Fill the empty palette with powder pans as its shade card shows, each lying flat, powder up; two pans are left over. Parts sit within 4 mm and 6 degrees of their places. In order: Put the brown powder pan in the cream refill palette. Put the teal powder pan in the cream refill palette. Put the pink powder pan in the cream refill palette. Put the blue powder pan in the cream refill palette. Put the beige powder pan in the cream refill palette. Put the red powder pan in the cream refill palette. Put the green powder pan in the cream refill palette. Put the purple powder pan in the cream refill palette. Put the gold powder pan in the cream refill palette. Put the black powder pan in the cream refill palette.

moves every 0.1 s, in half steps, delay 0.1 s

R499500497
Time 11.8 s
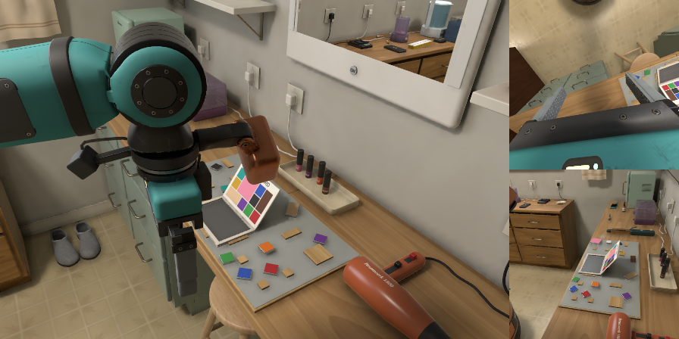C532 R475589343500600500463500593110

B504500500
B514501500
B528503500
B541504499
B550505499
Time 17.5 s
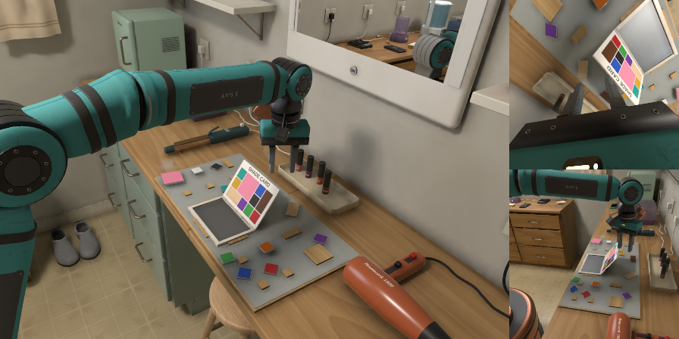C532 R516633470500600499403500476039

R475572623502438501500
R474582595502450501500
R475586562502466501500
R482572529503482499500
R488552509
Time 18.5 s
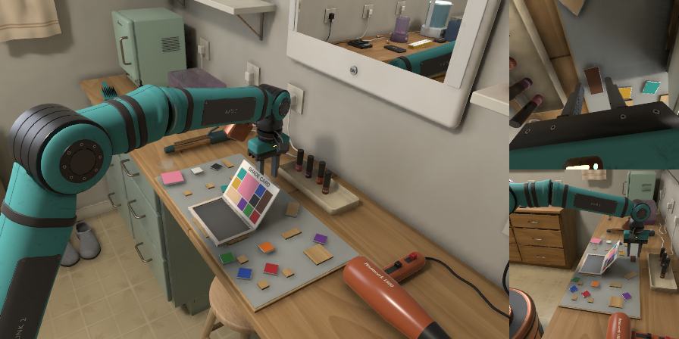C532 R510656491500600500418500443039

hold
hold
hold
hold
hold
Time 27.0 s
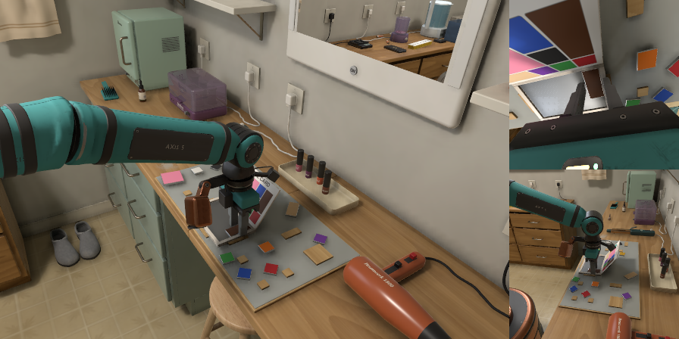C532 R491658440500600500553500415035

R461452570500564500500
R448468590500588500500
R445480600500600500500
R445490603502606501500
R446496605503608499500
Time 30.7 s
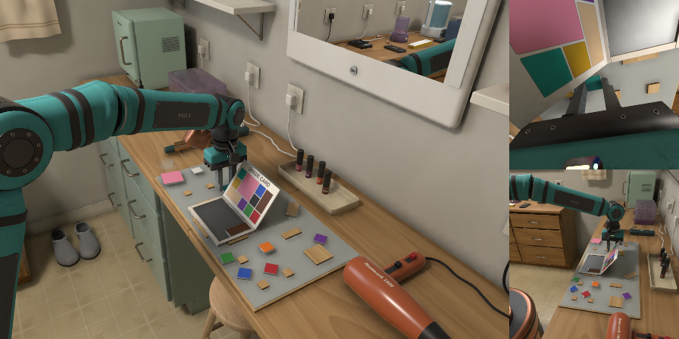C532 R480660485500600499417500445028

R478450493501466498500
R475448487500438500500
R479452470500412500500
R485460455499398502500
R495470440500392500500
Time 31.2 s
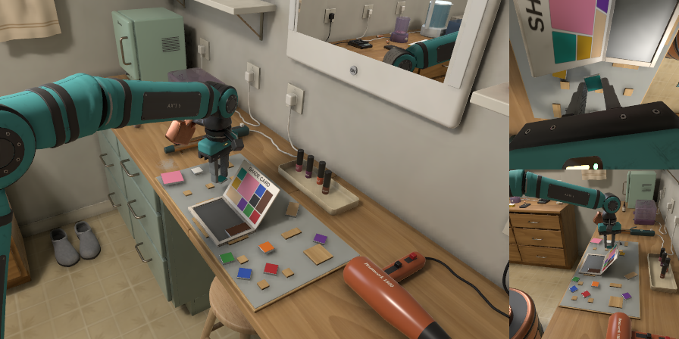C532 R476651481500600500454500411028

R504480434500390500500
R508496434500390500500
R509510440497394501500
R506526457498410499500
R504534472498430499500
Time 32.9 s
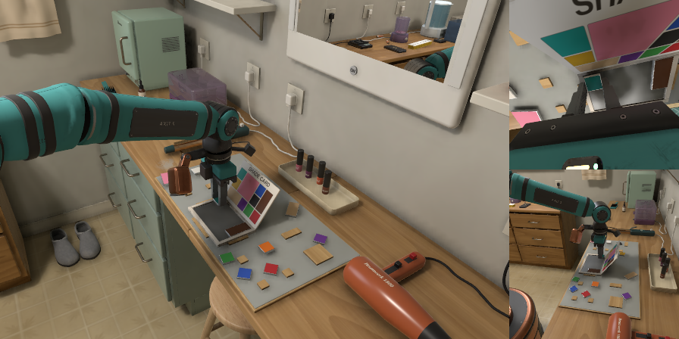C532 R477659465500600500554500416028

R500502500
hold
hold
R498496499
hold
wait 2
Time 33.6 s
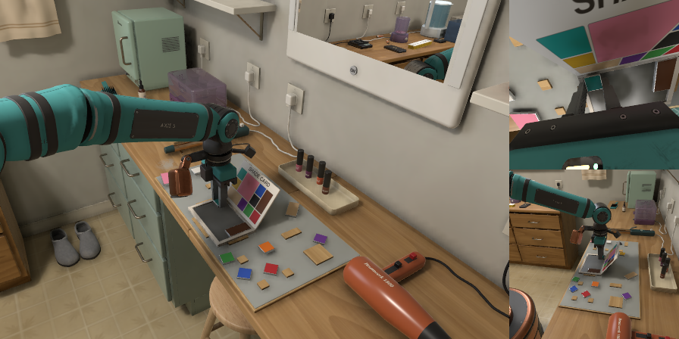C532 R477660466500600500554500416028

R499498497500500500510
R499498497500500500505
hold
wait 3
R489478507
R472460518500502500500
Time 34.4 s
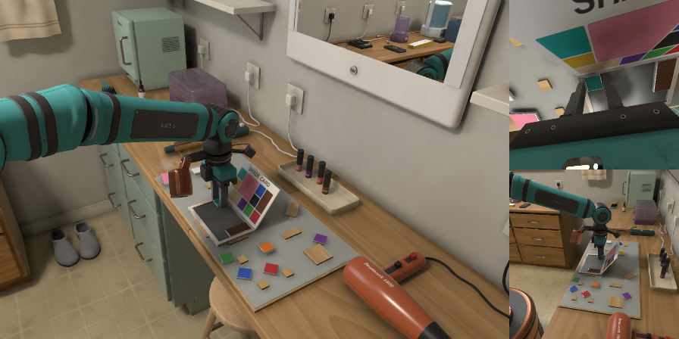C532 R477660466500600500554500416033

R439450545500508500500
R408458568500516500536
R384468588500520500500
R375478592500520500500
R379490587502520501500
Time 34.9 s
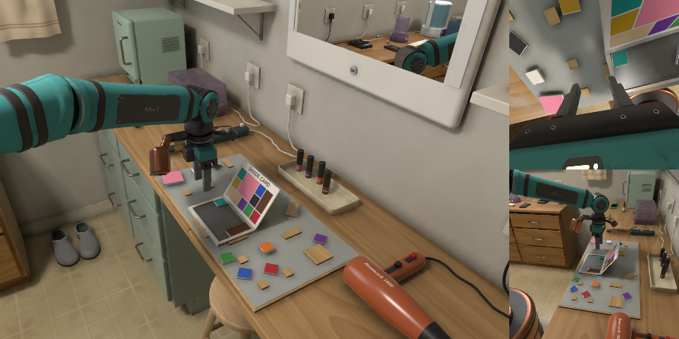C532 R456651482500600499544499410069

R393504577502516501500
R426518555502510501500
R455526531
R481524512502502501500
R491514504
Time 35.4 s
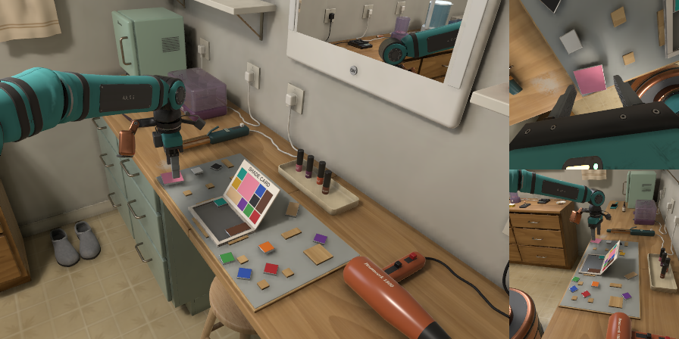C532 R441654494500600499537499407069

hold
hold
hold
R498504499
R497510501
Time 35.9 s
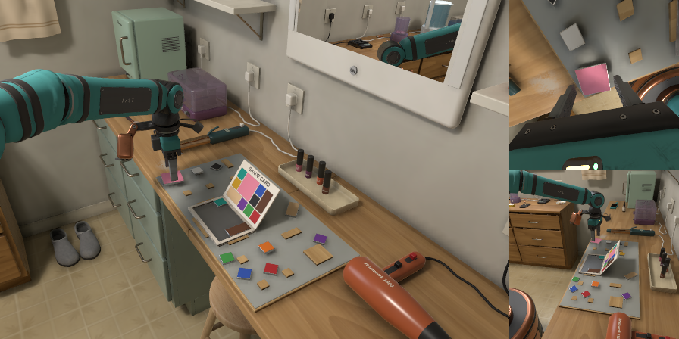C532 R440656494500600500536500407069

R497516501
R497516501
R498512499
R499508497
R499502497
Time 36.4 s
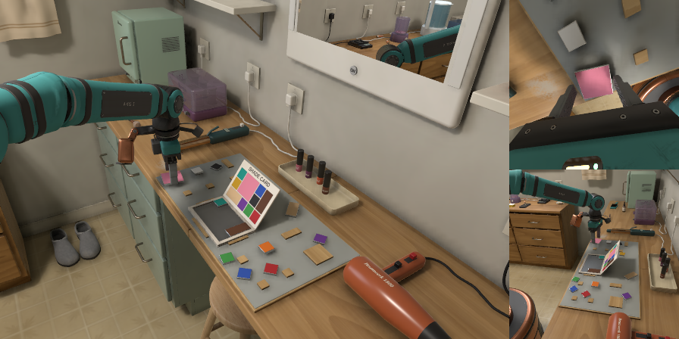C532 R440660495500600500536500407069

hold
hold
R499498497500500500485
hold
hold
R498496499
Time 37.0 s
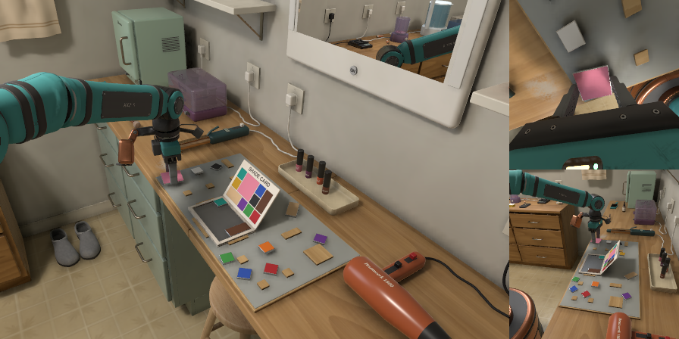C532 R440660495500600500536500407058

hold
R498496499500500500495
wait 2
R505476492
R513454482500498500500
R542442455500494500500
R571448428500490500500
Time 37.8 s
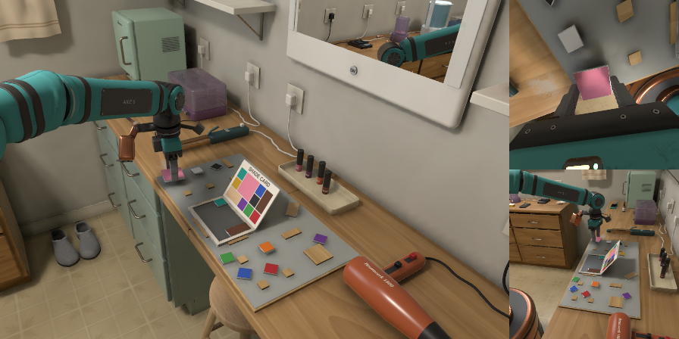C532 R443654492500600500538500407058

R595466404500486500500
R607484392501484498500
R611498386499484497500
R612506388499484497500
R603514395498484499500
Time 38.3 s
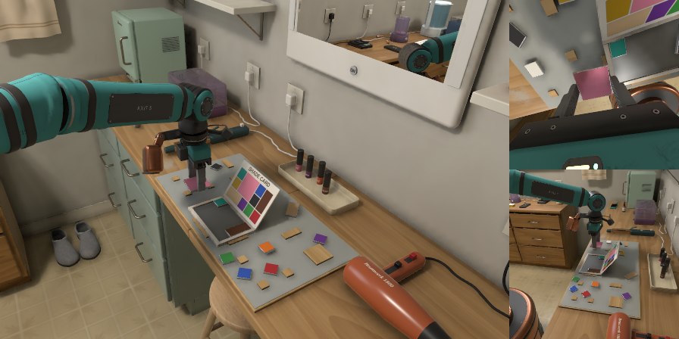C532 R467651468500600501549501413058

R589522410498488499500
R562528435498492499500
R539530461
R516524482
R508514491
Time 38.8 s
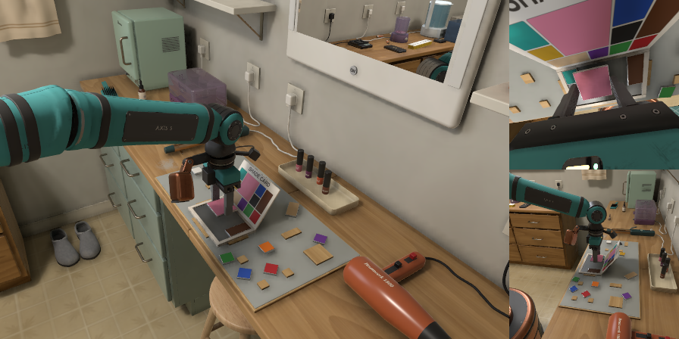C532 R480657455500600500554500416058

hold
R499498497
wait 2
R498500499
R497502498
R498506496
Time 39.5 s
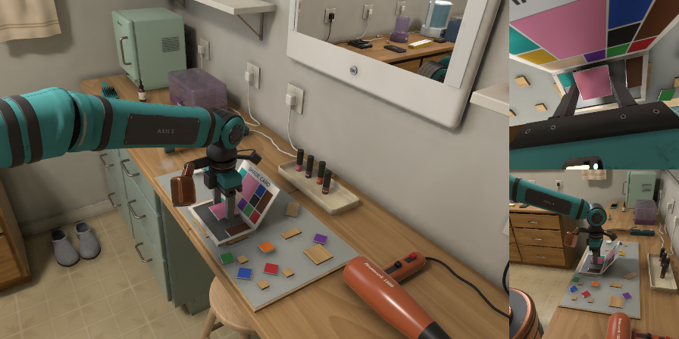C532 R481658454500600500554500416058

R499506497
R501504498
R500502500
hold
R498498499
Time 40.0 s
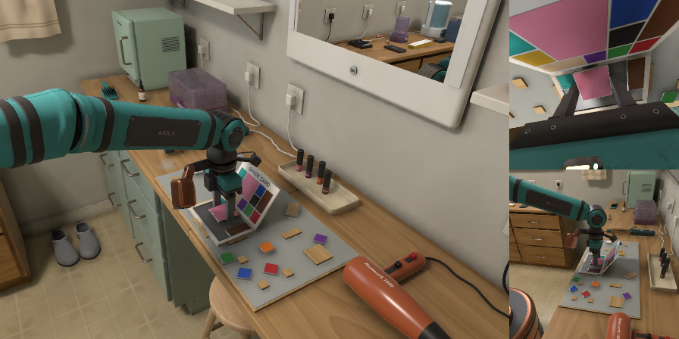C532 R481660455500600500554500416058

hold
hold
R498496499500500500510
R498496499500500500505
hold
R499498497
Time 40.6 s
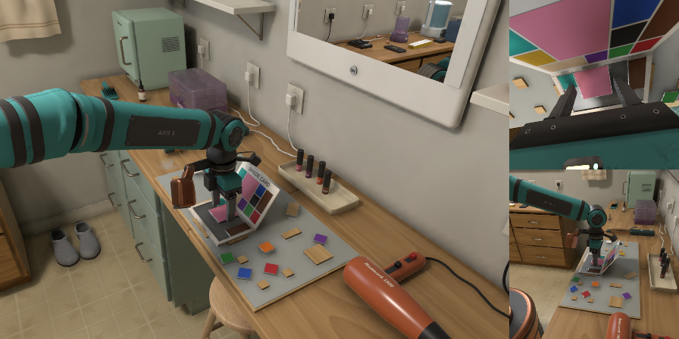C532 R481660455500600500554500416063

hold
hold
R503480488500502500500
R508464472500506500472
R519456436501520498500
R528462402501538498500
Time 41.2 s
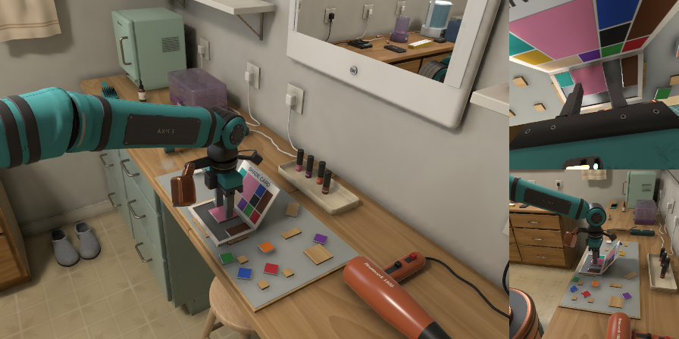C532 R483654448500600500547500412035

R537472372500554500500
R542480361500562500500
R544488358500566500500
R541496358500564500500
R537506372500554500500
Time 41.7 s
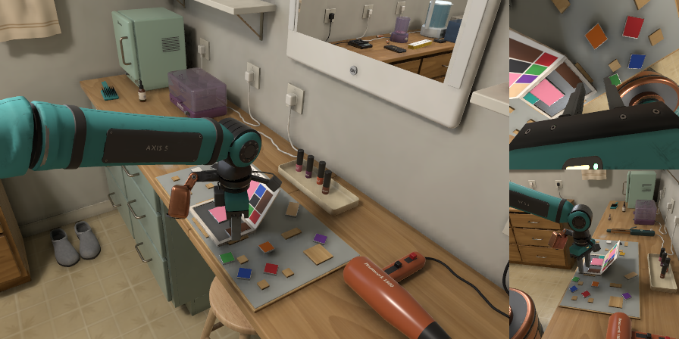C532 R492651416500600501500501400035

R531514394498540499500
R521522428498524499500
R511526460
R506522483
R501512494
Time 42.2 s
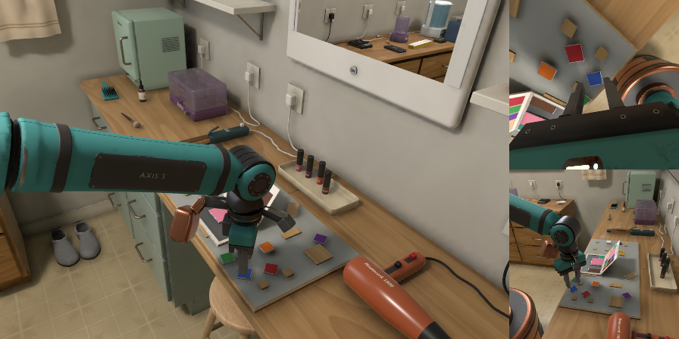C532 R496656404500600500486500401035

hold
R498500499
hold
hold
R501504498
R501512498
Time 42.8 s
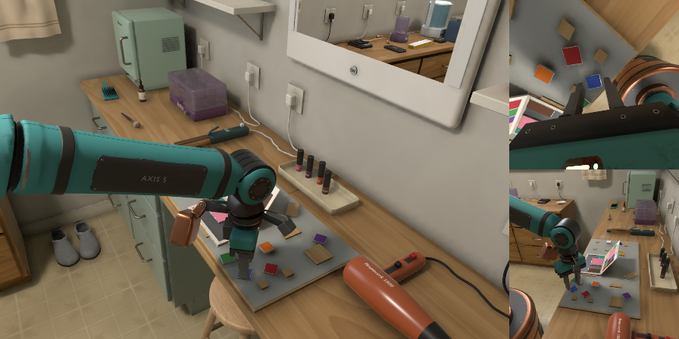C532 R496657403500600500486500401035

R503518499
R500518500
R498514499
R498508499
hold
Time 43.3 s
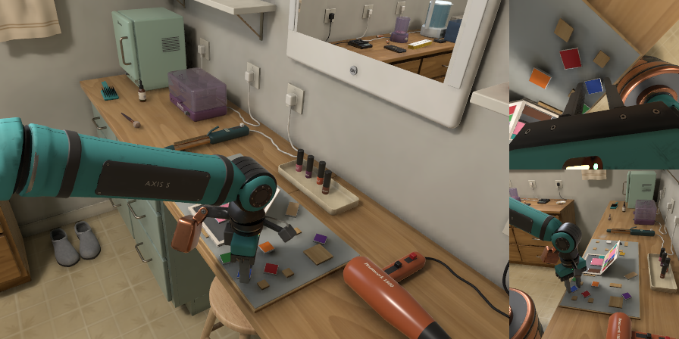C532 R497661403500600500486500401035

hold
R498496499500500500489
hold
hold
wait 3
R498478503500498500500
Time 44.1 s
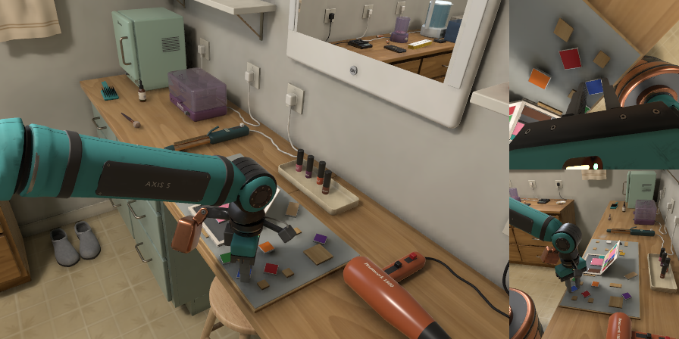C532 R497661404500600500486500401028

R497460512500494500500
R493446538500480500500
R489450566500466500500
R484462601500448500500
R481478625500438500500
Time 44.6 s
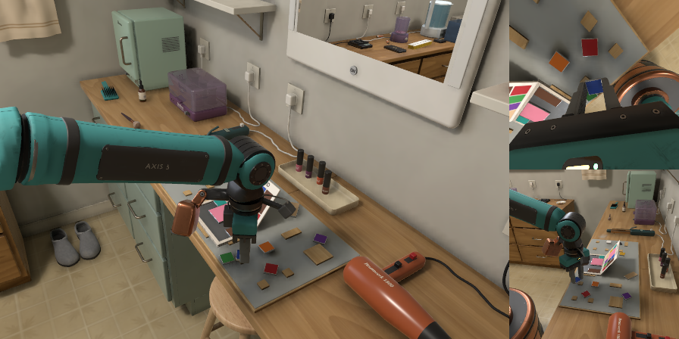C532 R495651418500600499511499401028

R478494637502432501500
R479504635502434501500
R482514616503446499500
R486522590503460499500
R491526556503478499500
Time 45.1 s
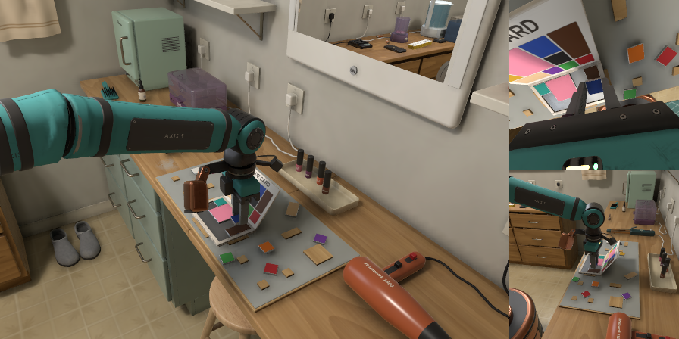C532 R491653443500600500550500414028

R494528529
R496520510500498500500
hold
R498502499
hold
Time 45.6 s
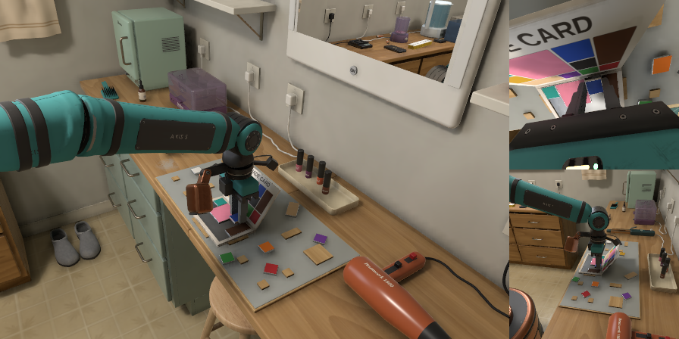C532 R491658448500600500554500416028

hold
R498500499
R500502500
R500506500
R499506497
R499504497
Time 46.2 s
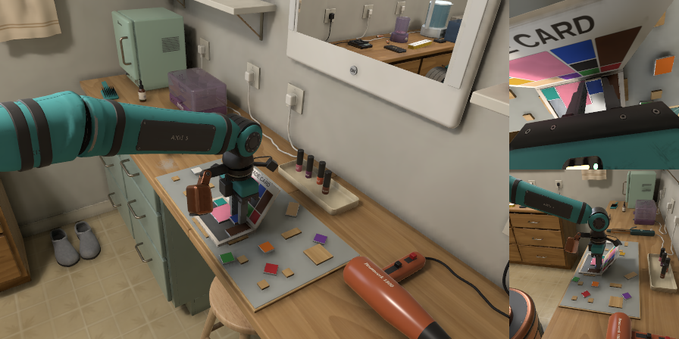C532 R491659448500600500554500416028

R501500498
hold
hold
hold
R499496497500500500510
R499496497500500500505
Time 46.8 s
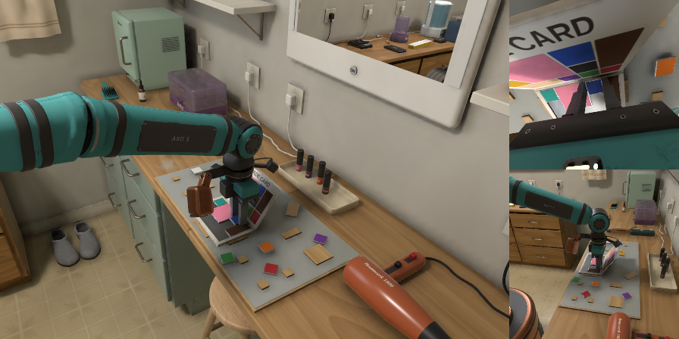C532 R491660448500600500554500416028

hold
R498498499
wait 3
R499476497500502500500
R501450498500510500506
R503420499503534499500
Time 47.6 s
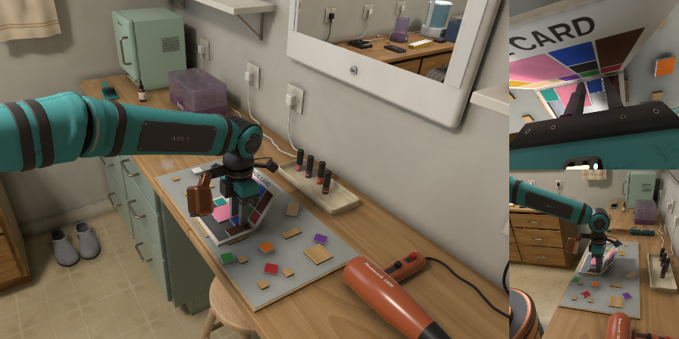C532 R491656448500600499552500415039

R508406503503562499500
R524398508500590500500
R540400515500608500500
R564420526500618500500
R581442532500620500500
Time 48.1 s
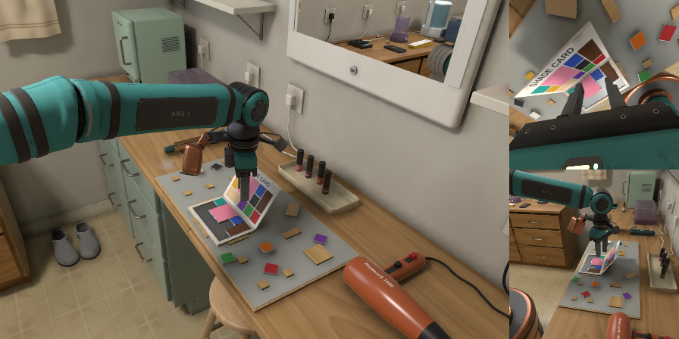C532 R496636450500600500495500400039

R597470537500620500500
R604492541501620498500
R604514541501622498500
R597532537501620498500
R577558527501618498500
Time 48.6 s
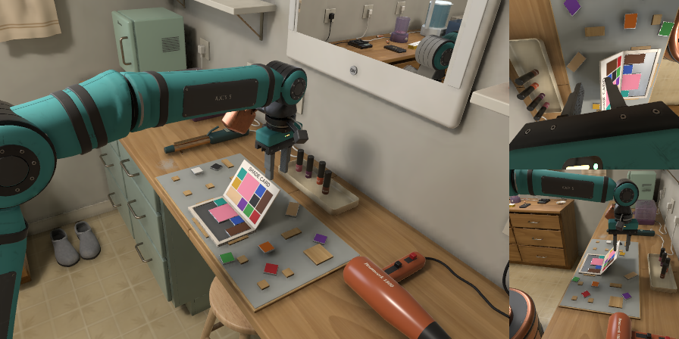C532 R518633459500600499414499449039

R553580514501612498500
R525590501501592498500
R508588495501566498500
R497572493501538498500
R494552494
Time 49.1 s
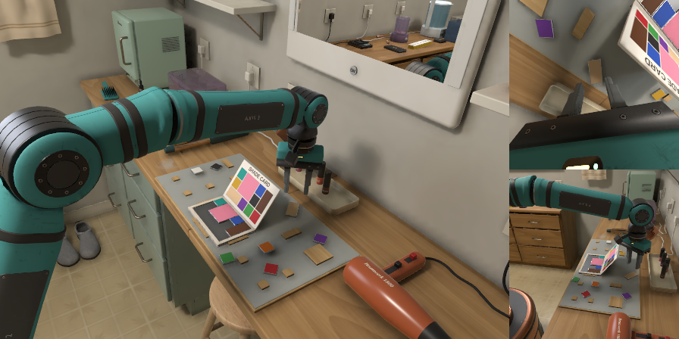C532 R527651462500600499402500521039

R497528493
R497514493
hold
hold
hold
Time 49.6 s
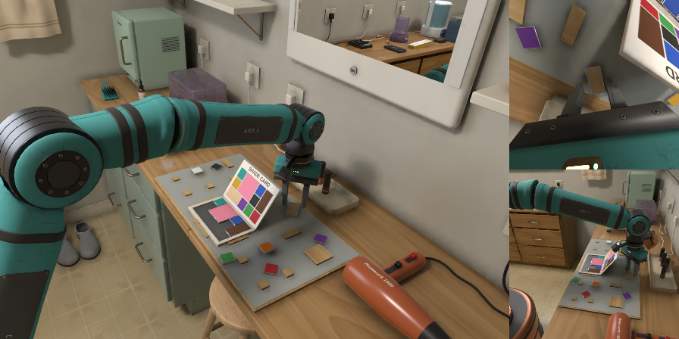C532 R527657461500600500403500524039

R498504503
R499510506
R497516508
R498516503
R497512501
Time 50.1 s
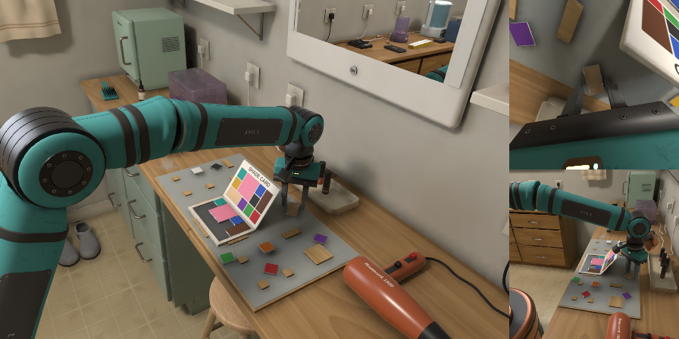C532 R527660463500600500403500524039

R499508497
hold
hold
hold
R498496499500500500485
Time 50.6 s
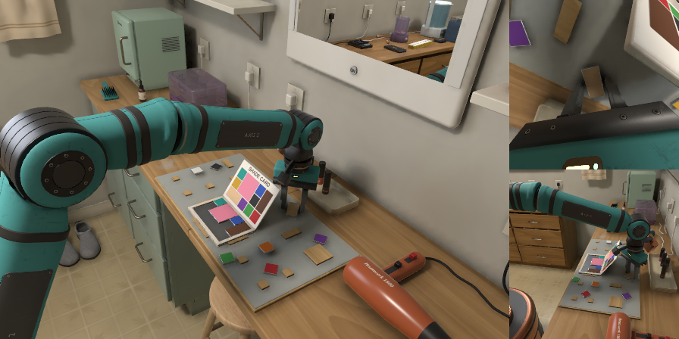C532 R527661463500600500403500524037

hold
hold
hold
R499496497501500498496
hold
hold
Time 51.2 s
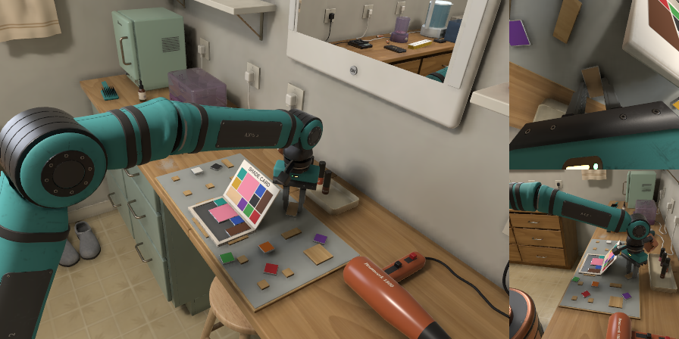C532 R527661463501600500403501524028

hold
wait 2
R503474499
R505446503502498501500
R507406507502490501500
R502380508500480500500
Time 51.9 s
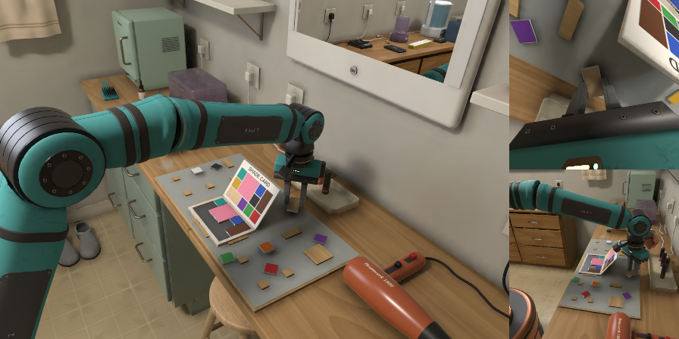C532 R528650464500600500402500520028

R483368508500470500500
R455376505500464500500
R413410495500462500500
R377446485499460502500
R354482477499458502500
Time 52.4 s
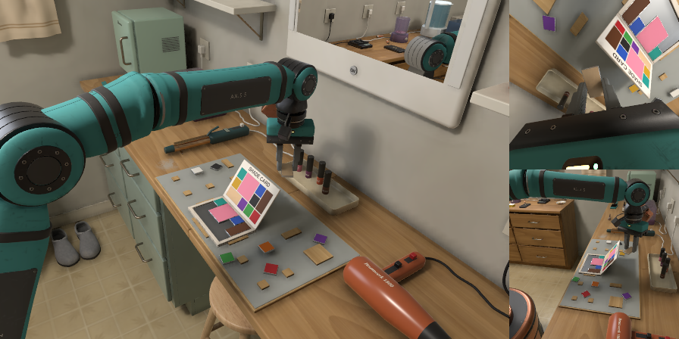C532 R514630464501600500400501494028

R348504471500458500500
R349524470500458500500
R352536469500458500500
R361558470501458503500
R375578474501460503500
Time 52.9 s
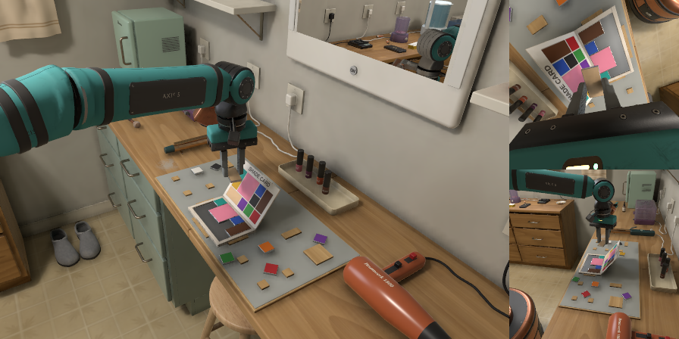C532 R477637458501600500409501458028

R408594481501468503500
R442600487499478502500
R474584493
R489560495500496500500
R497530498
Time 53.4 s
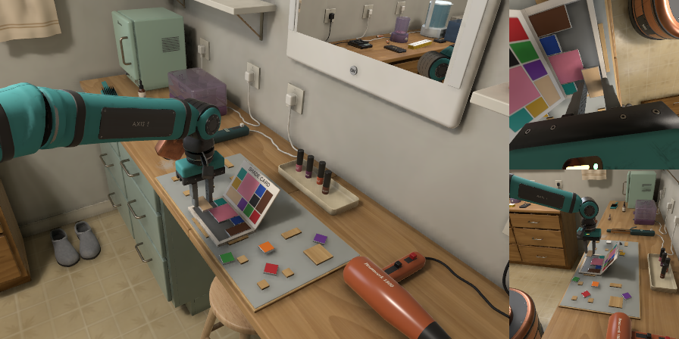C532 R467657456500600500416500446028

R497514498
hold
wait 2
R499498497
R500502496
R500506496
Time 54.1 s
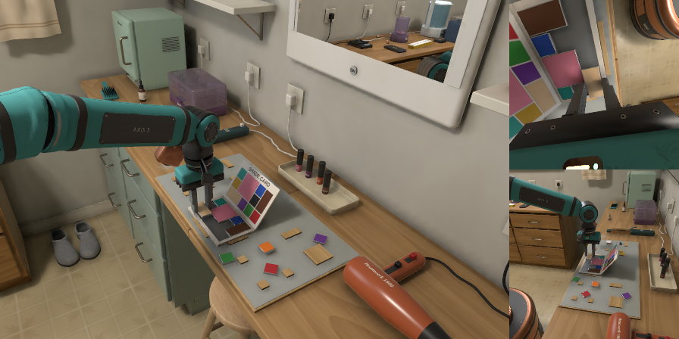C532 R467658456500600500416500446028

R501508498
hold
R498500499
hold
R498496499
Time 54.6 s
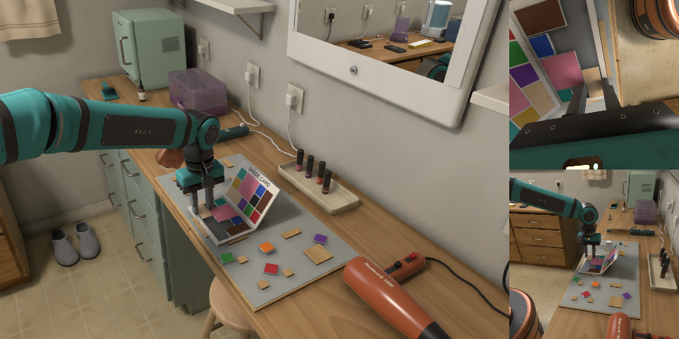C532 R467660456500600500416500446028

hold
hold
hold
R499498497500500500510
R499498497500500500505
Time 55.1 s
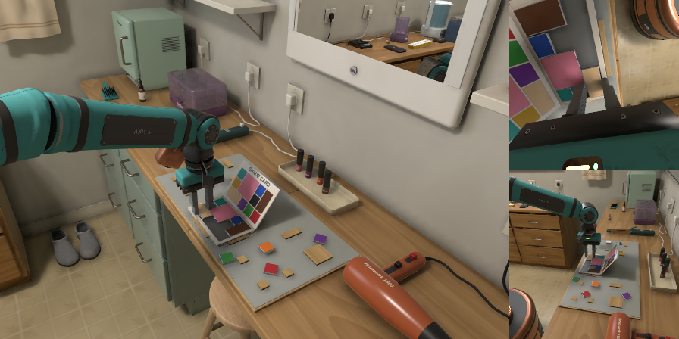C532 R467660456500600500416500446038

hold
hold
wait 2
R506480490
R517466477502496501506
R542458451502484501500
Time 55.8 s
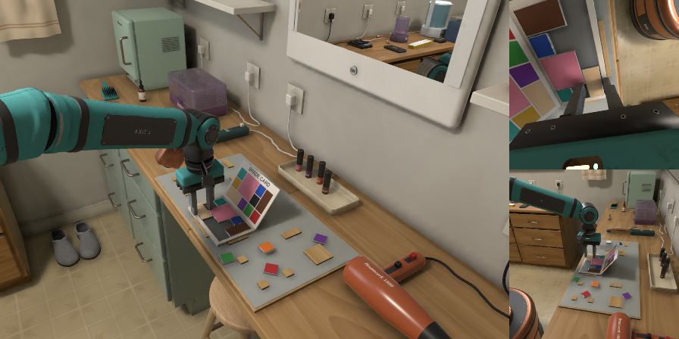C532 R468657454500600500416500445037

R565466425500468500500
R584474406500456500500
R592480395500448500500
R597486390498444499500
R598492389498442499500
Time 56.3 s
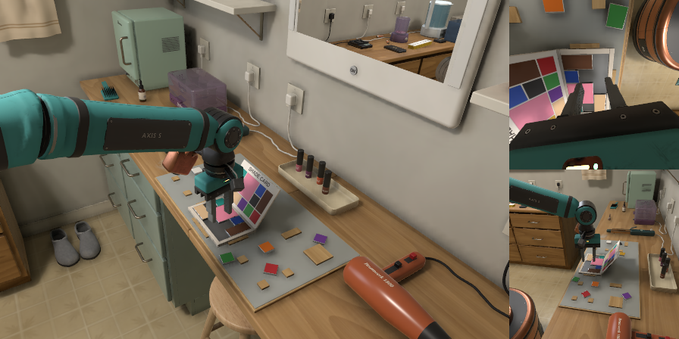C532 R484652436499600501436500423039

R599496390498442499500
R595500392498446499500
R585508405498456499500
R568516422498470499500
R544524448498484499500
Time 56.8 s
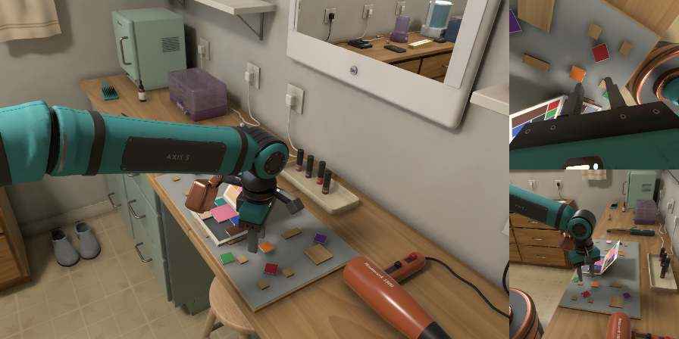C532 R507653411499600501474501403039

R523526470
R511520486
R504510493
hold
R498500499
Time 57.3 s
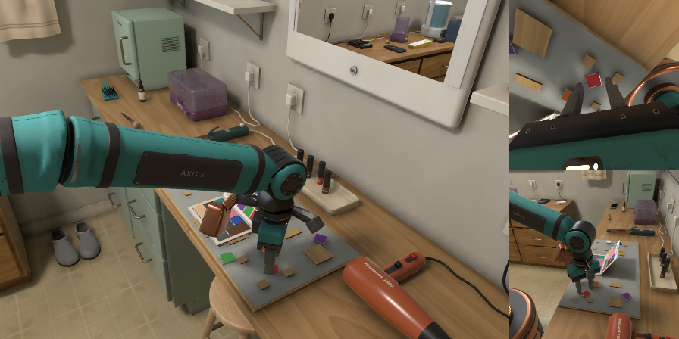C532 R510657407500600500477500403039

hold
hold
hold
R497504501500498500500
R499512502
R499518502
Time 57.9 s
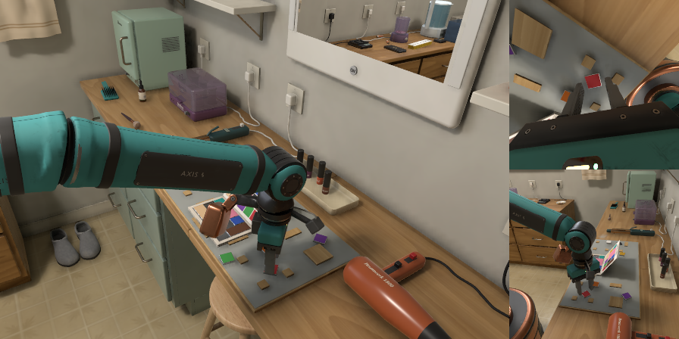C532 R510657407500600500477500403039

R499518502
R497512501
R498506499
hold
hold
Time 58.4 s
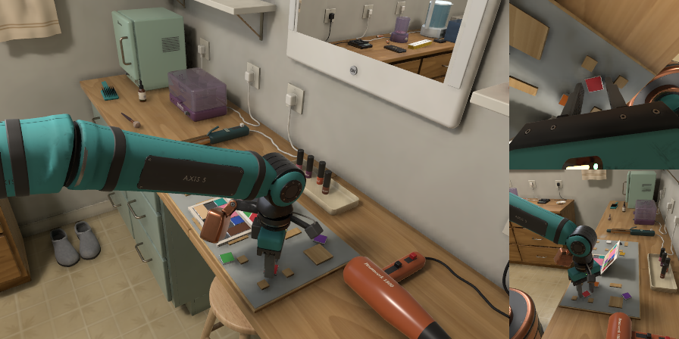C532 R510661408500600500477500403039

R498498499501500498485
hold
hold
hold
hold
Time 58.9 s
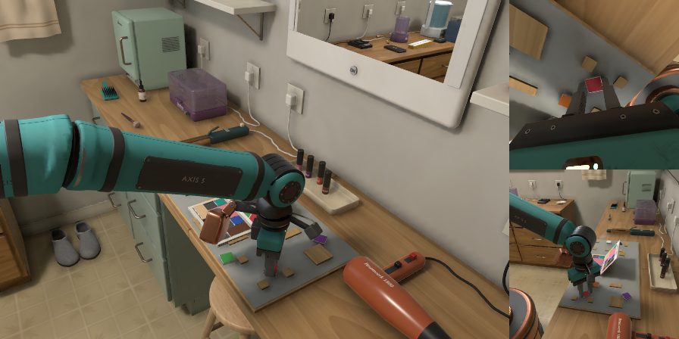C532 R510661408500600500477500403028

R498498499500500500496
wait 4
R497480501500498500500
R492462505500494500500
R474446519500478500500
R454448535500460500500
R428460559500440500500
R411476574500428500500
